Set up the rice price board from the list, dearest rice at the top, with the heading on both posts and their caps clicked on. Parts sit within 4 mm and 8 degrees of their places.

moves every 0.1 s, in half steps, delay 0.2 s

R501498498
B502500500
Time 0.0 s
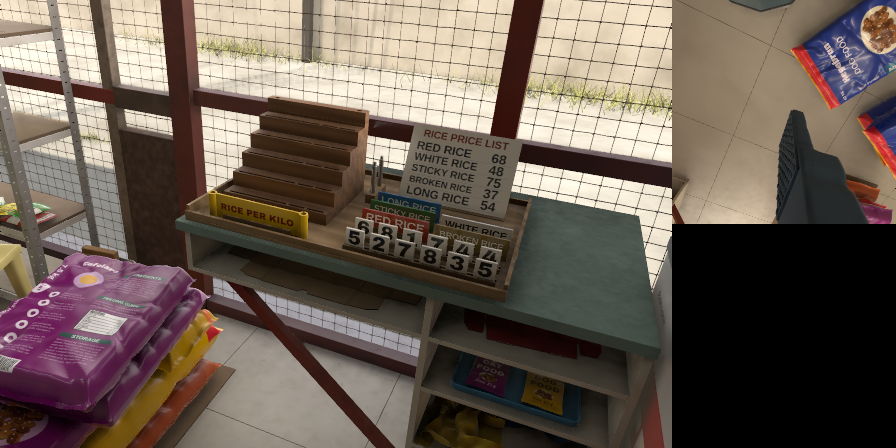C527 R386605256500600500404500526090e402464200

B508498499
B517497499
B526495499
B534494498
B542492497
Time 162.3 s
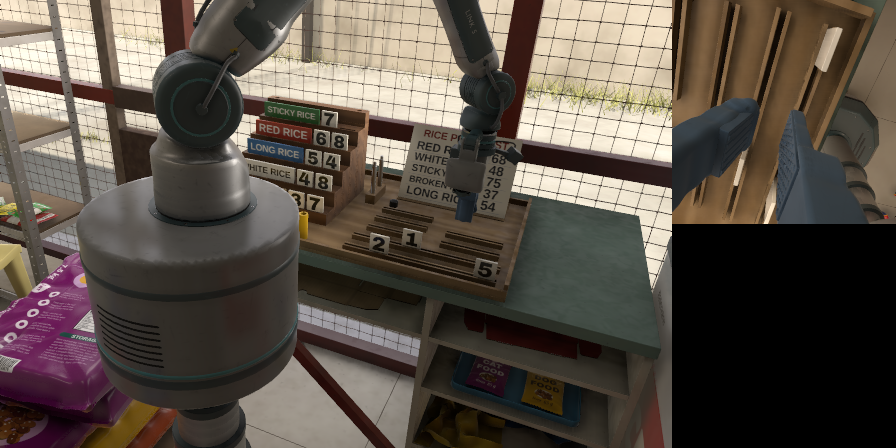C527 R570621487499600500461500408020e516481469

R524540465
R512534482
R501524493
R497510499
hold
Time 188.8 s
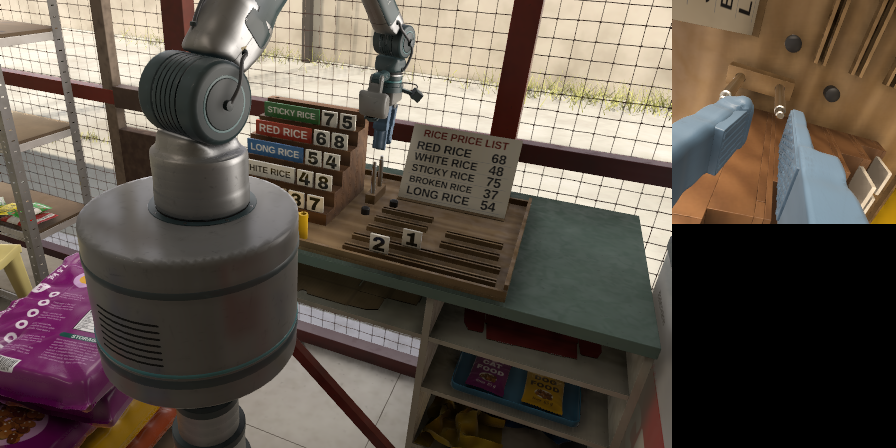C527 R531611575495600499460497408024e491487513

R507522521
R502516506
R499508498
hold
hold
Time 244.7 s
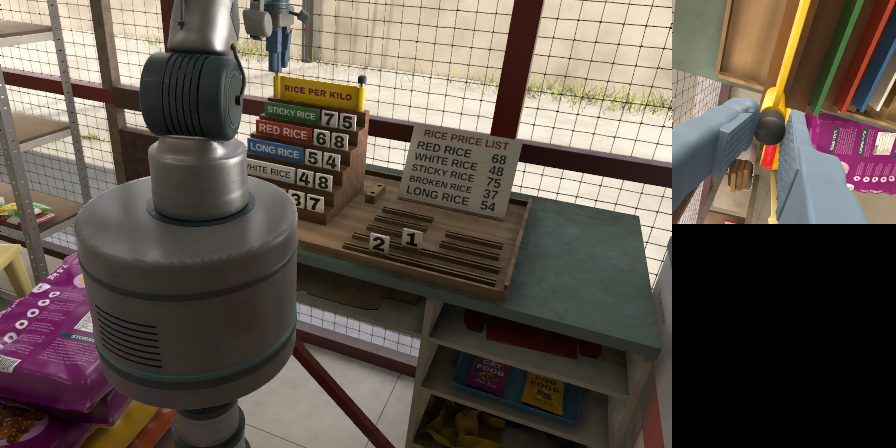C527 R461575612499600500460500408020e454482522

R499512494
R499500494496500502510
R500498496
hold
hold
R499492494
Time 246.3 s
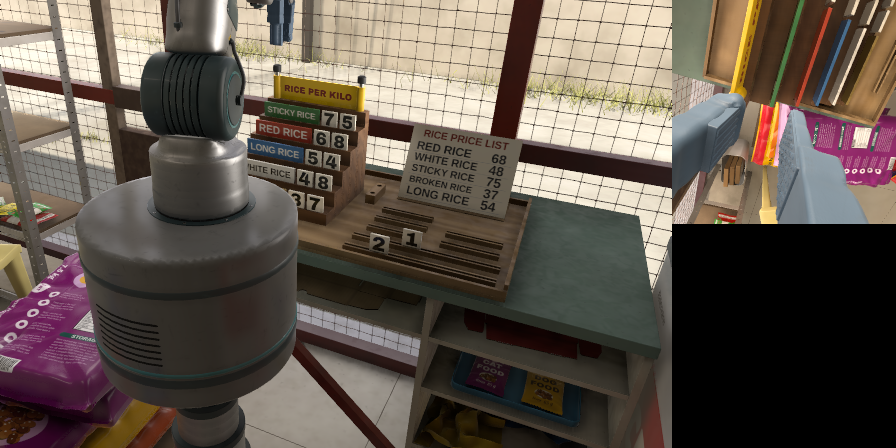C527 R464554593499600499460499408030e454466502

R516484423
R511504441
R507518466
R503520488
R501512497
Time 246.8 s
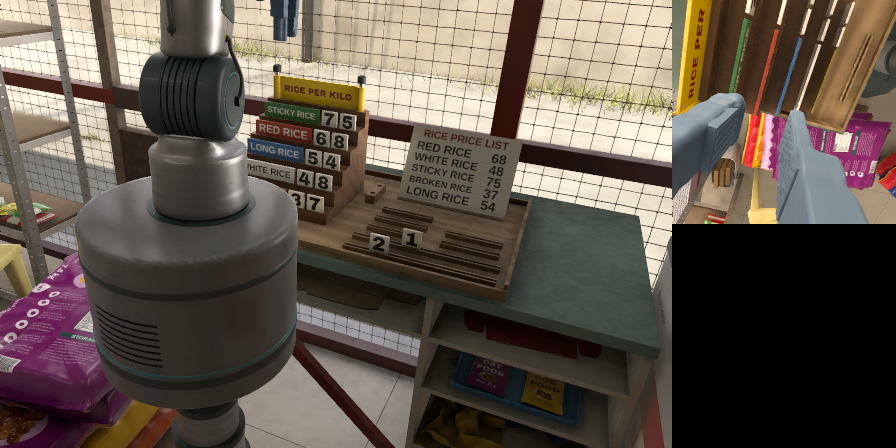C527 R468552576500600499460499408030e453458487

hold
hold
hold
hold
hold
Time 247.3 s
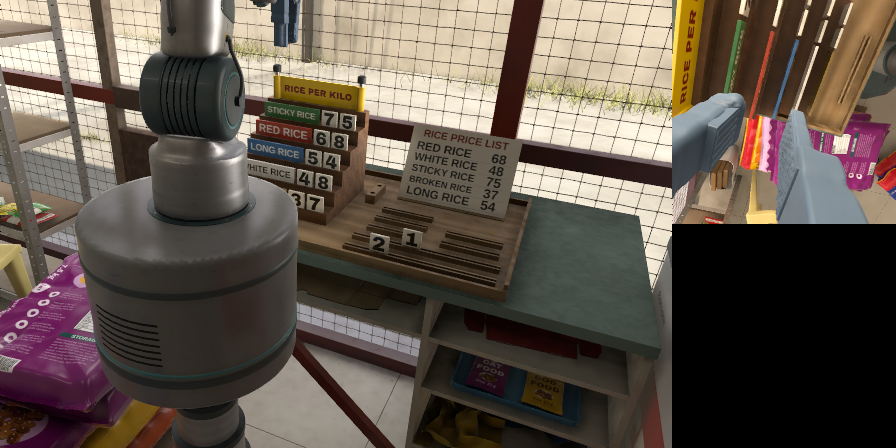C527 R468554576500600499460499408030e453459488

R499498498
hold
R499498498
hold
hold
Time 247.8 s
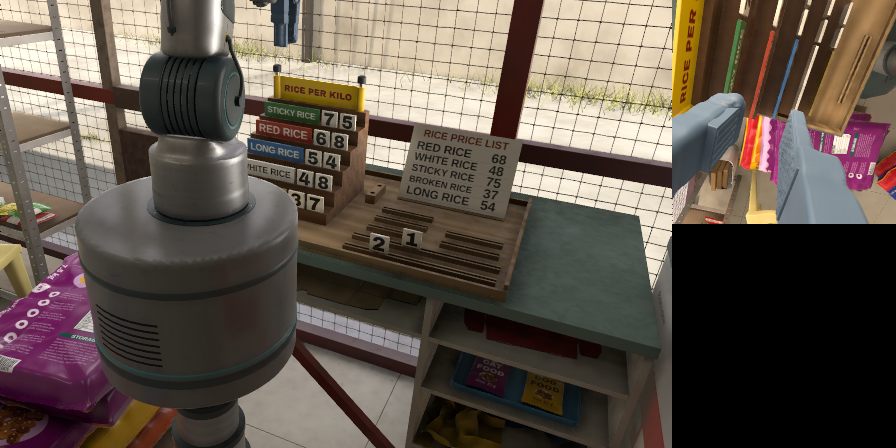C527 R468554576500600499460499408030e453459488

hold
hold
hold
hold
hold
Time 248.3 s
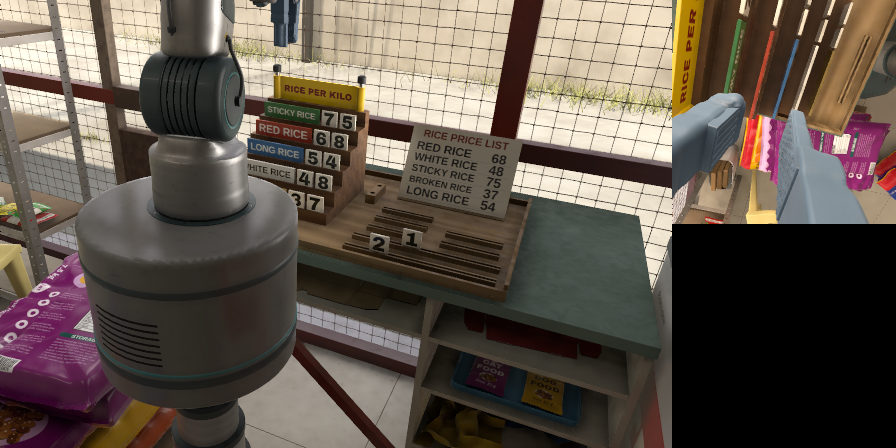C527 R468554577500600499460499408030e453459488

done
